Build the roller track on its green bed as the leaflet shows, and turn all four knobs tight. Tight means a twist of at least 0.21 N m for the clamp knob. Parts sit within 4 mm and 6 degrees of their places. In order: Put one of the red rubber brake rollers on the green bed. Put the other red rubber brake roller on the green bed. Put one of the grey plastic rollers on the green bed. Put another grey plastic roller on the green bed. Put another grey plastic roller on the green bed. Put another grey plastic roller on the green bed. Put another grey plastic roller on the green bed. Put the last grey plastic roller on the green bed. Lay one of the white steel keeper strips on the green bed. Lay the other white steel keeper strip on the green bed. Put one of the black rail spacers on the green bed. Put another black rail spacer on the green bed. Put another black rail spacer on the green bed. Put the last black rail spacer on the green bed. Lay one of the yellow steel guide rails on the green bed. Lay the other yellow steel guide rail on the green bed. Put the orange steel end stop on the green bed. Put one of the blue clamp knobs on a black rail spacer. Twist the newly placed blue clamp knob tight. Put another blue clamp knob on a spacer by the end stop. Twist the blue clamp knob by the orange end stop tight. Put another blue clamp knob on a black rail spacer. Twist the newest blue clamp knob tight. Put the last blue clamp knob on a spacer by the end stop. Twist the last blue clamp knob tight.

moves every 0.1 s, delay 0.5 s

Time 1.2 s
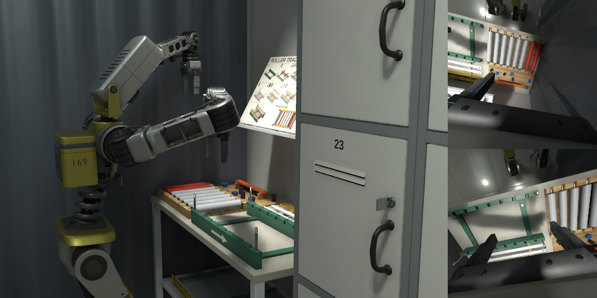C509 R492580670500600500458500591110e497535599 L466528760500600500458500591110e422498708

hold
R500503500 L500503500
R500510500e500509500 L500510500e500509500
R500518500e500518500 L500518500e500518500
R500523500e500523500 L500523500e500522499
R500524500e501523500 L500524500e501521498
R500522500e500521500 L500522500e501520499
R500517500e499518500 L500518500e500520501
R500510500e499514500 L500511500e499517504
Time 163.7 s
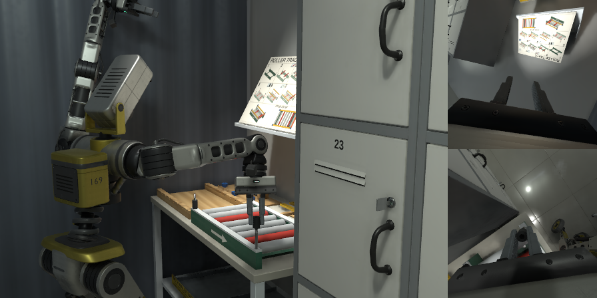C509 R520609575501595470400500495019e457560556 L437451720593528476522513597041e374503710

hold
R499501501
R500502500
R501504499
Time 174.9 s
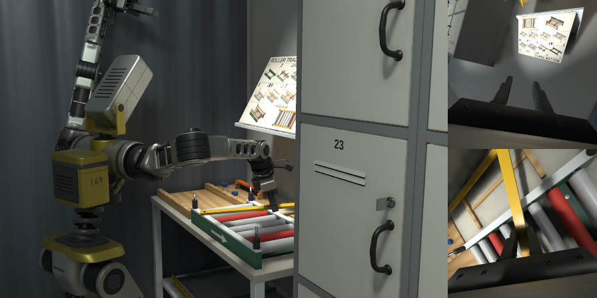C509 R536613634526592530518526405020e473552563 L437451720593528476522513597041e374503711

R481493501497472497500
R482495501497472497500
R483496501497472498500
R484497501496472498500e508509500
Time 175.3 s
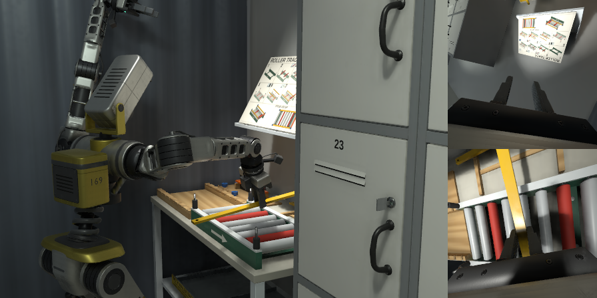C509 R525609631517592536558521421020e465555559 L437451720593528476522513597041e374503711

R485498501496472498500
R485499500497472498500
R486499500497472499500
R486499500496472499500
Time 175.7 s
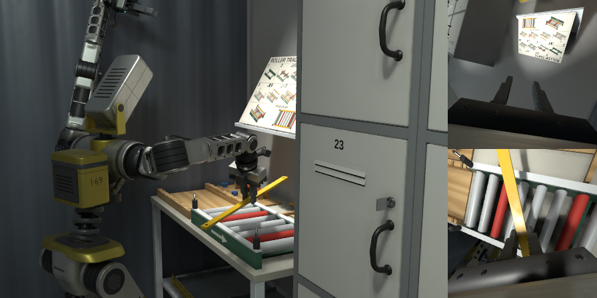C509 R517607631505593537587514452020e465558558 L437451720593528476522513597041e374503711

R487500499497473500500
R487501499497474500500
R490501499498479500500
R493501499498485500500
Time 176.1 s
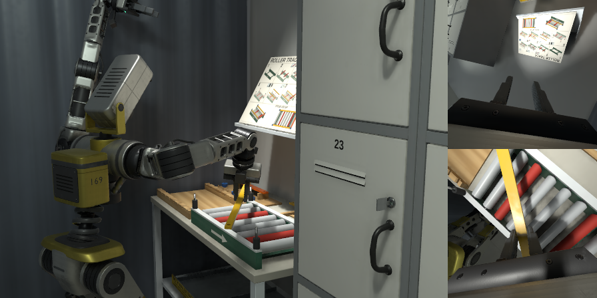C509 R510606631493595531599510493020e469561559 L437451720593528476522513597041e374503709

R497501499499492500500
R499501500
R500502500
R500502500
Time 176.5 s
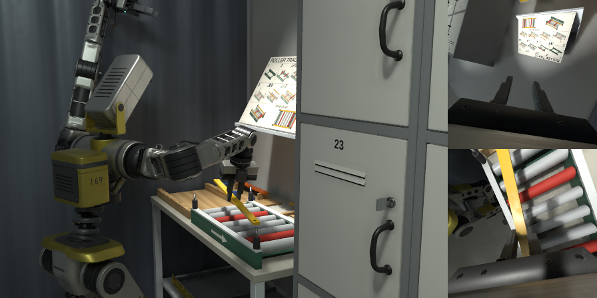C509 R505606631484596523595510529020e472562560 L437451720593528476521513597041e374503709

R500502500
hold
hold
R500500500
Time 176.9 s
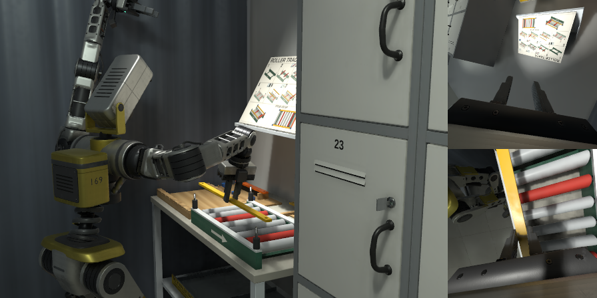C509 R503607631481596518590510542020e474562561 L437451720593528476522513597041e374503709

hold
hold
R500498500501500499500
R500496500501500497500
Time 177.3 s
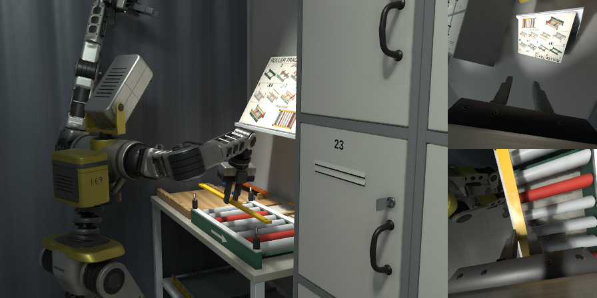C509 R503608631481596518590510542020e474562561 L437451720593528476522513597041e374503709

R500495500502500496500
R500496500502500496500
R500499500
R500501500
R500502500
R500502500
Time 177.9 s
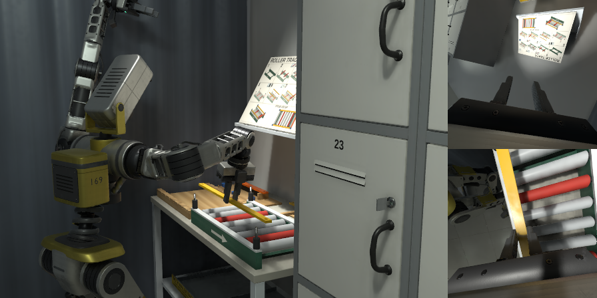C509 R503607631484597520591506542020e472562560 L437451720593528476522513597041e374503709

R500502500
hold
R500500500
hold
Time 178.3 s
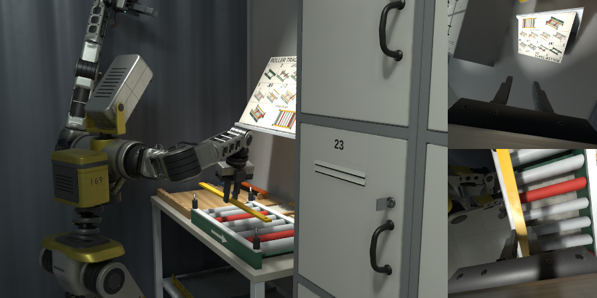C509 R503607631486597521591504542020e471562560 L437451720593528476522513597041e374503709

hold
R493501496e493503497
R486502493
R484502492499499500500
R486502493
R492503496
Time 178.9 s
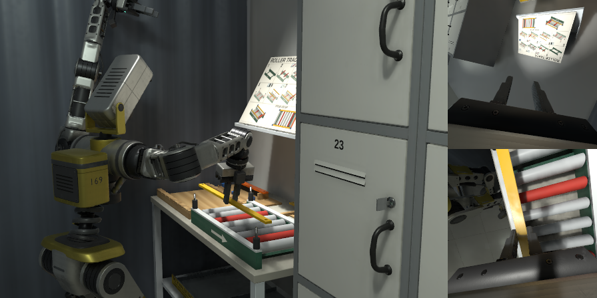C509 R503608631486597521591504542020e471562559 L437451720593528476522513597041e374503709

R497503499
R500503499
R500503500
R500504500
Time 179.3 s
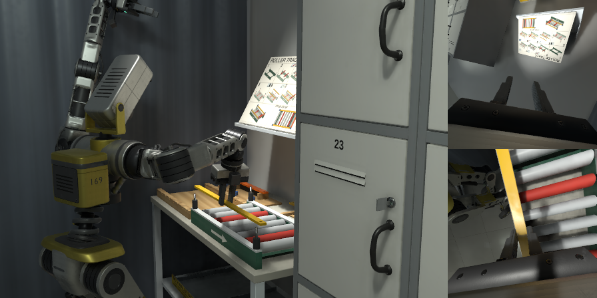C509 R498609629486597520590504543020e466563558 L437451720593528476522513597041e374503709

R500505500
R500506500
R500506500
R500505498
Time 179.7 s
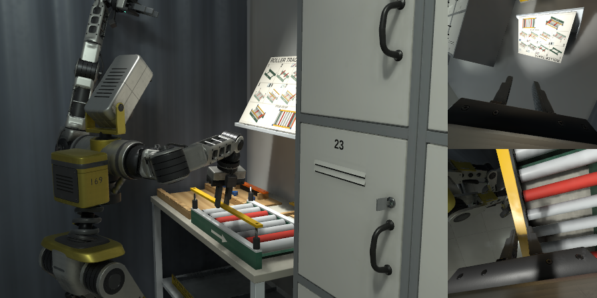C509 R496611627486597520590505543020e464563557 L437451720593528476522513597041e374503710

R499503497
R499502497
R500501497
hold
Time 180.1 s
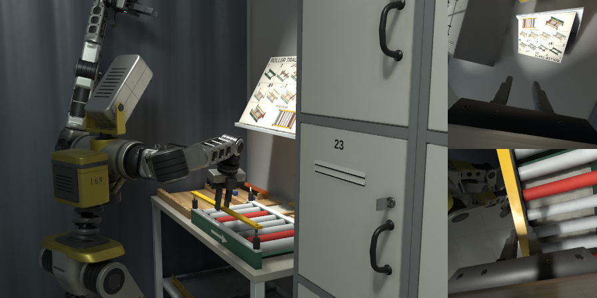C509 R496613628486597520590505543020e464562557 L437451720593528476522513597041e374503709

hold
R500500499
R501500501
R500500501
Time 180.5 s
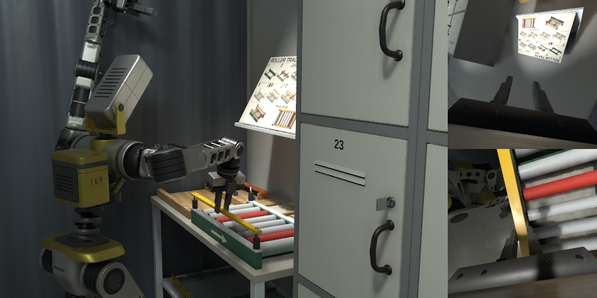C509 R496615627486597521590504543020e463563557 L437451720593528476521513597041e374503710

R500501500
R500501500
R500501501
R501501501
R500501501
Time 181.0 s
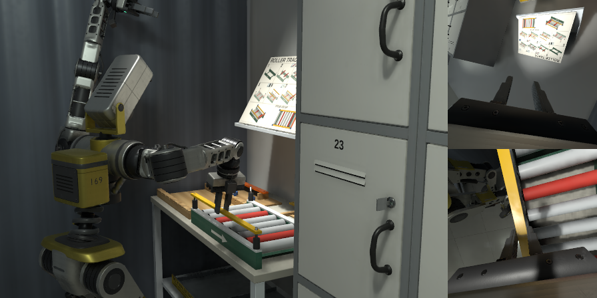C509 R496615628486597520590505543020e463562557 L437451720593528476522513597041e374503709

R500502500
R499503498
R499503498
R500502499
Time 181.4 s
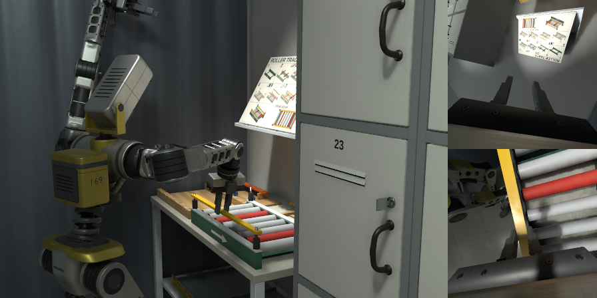C509 R496616628486597520590505543020e464562557 L437451720593528476522513597041e374503709

R500502500
R501502501
R501501502
R501501501
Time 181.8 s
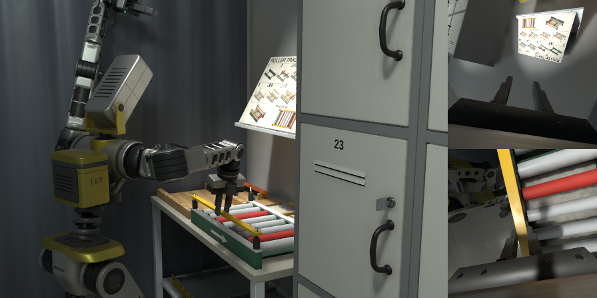C509 R496617628486597520590505543020e463562557 L437451720593528476522513597041e374503709

R500502500
R500503499
hold
hold
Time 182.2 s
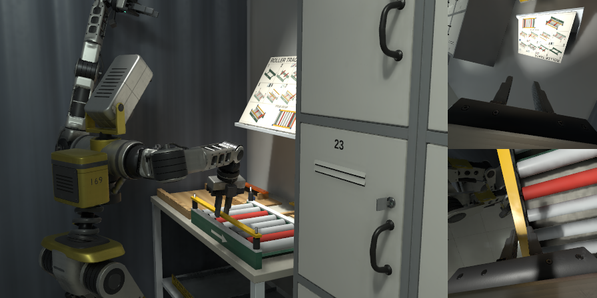C509 R496618628486597520590505543020e464562557 L437451720593528476522513597041e374503709

R500501499499501500512
hold
R499501500500500500500
hold
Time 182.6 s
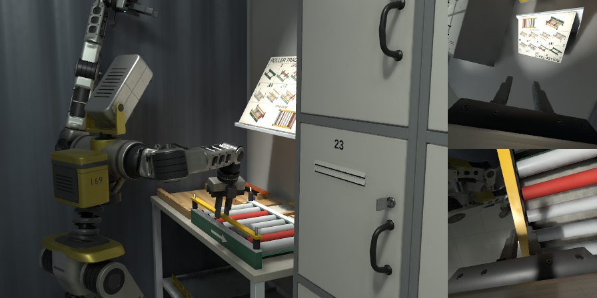C509 R496619628486597520590504543020e464562557 L437451720593528476522513597041e374503709

R500494500
R501482500
R506473504500500499500e509503503
R514470512500500498500e523505507
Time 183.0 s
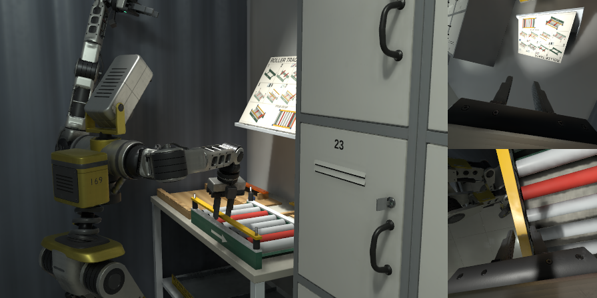C509 R496619628486597520591505542032e463562557 L437451720593528476522513597041e374503709

R525474521499500496500
R536483527498500492500
R543493531498501490500
R545501533498501489500
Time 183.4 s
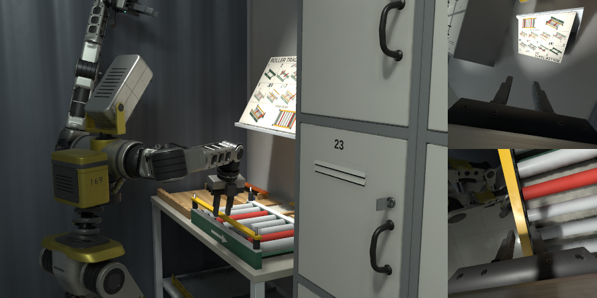C509 R496614628486597520591504542032e465563557 L437451720593528476522513597041e374503710

R544507533498501488500
R543512533498501488500
R542516533498501489500
R540520533499500491500
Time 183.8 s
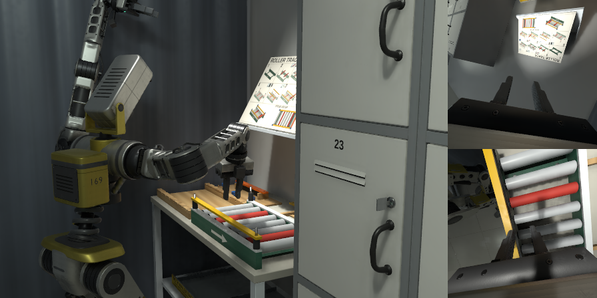C509 R509604637495598518591497542032e483564565 L437451720593528476521513597041e374503710

R538524533499500492500
R536527533499500493500
R533528533499500495500
R532527534499500496500e516518537
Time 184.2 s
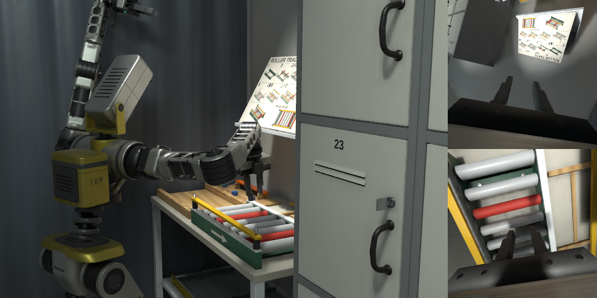C509 R526607650509598515590485541032e497569575 L437451720593528476521513597041e374503710

R532524536 Le500500500
R532520539500500497500
R532515541
R532507543
